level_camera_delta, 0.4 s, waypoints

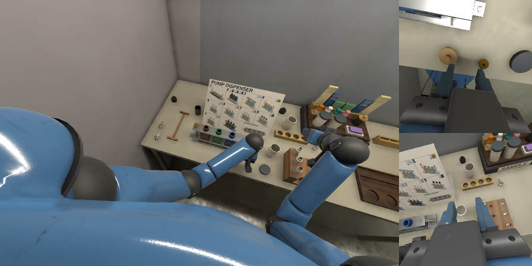R 452 529 323, 25 70 67, 94 0 -34, 40. L 226 784 302, 0 100 0, 95 0 -32, 44. Base. Head 18 58. Camera 1653, 0 85 53, 100 0 0

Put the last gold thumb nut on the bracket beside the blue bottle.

R500500500502500500500 L541504492500500499500 B499499500 E499500
